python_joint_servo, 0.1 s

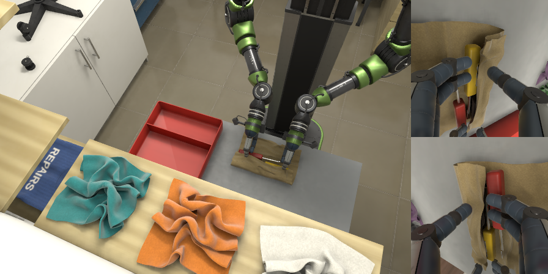R joints -36 -25 100 -75 -34 -92, 414 -97 56, 50 3 -87, -87 1 -50, 19, tips 0 -19 145, 12 17 147, -12 18 147. L joints -45 -21 97 -75 -44 -89, 413 55 55, 50 -2 -86, 86 2 50, 20, tips 0 19 145, 12 -18 146, -12 -18 146. Torso joints 751. Base. Camera 951 33 1183, -42 -24 -88, -38 92 -8
right.servo_j([-0.631, -0.432, 1.751, -1.311, -0.592, -1.609])
right.gripper.move(0.019)
right.move_thumb(0.000, -0.019, 0.145)
right.move_index(0.012, 0.017, 0.147)
right.move_middle(-0.012, 0.018, 0.147)
left.servo_j([-0.794, -0.361, 1.697, -1.313, -0.763, -1.556])
left.gripper.move(0.020)
left.move_thumb(0.000, 0.019, 0.145)
left.move_index(0.012, -0.018, 0.146)
left.move_middle(-0.012, -0.018, 0.146)
torso.move(0.751)
base.move(0.000, 0.000, 0.000)

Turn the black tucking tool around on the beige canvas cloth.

right.servo_j([-0.666, -0.457, 1.776, -1.315, -0.624, -1.593])
right.move_thumb(0.000, -0.019, 0.146)
right.move_index(0.012, 0.018, 0.147)
left.servo_j([-0.831, -0.382, 1.723, -1.310, -0.799, -1.549])
left.move_thumb(0.000, 0.019, 0.146)
